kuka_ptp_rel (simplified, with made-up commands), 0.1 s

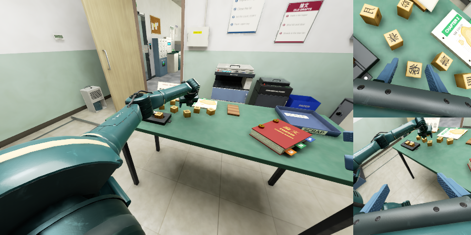R joints 56 35 -17 119 -79 85 -3, 399 -82 293, 14 87 -47, 97 -21 -11, 110. L joints 84 39 -79 48 -130 74 63, 683 473 88, 38 45 -81, 77 -64 1, 62. Torso joints 352. Base. Camera 98 58 442, 65 55 -53, 65 -76 0

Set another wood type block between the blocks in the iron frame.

R: PTP_REL {A1 -0.04, A2 0.01, A3 0.02, A4 -0.06, A5 0.02, A6 0.01, A7 -0.08}
L: PTP_REL {A1 0.23, A2 -1.58, A3 -0.05, A4 -2.38, A5 -0.11, A6 -0.21, A7 -0.11}
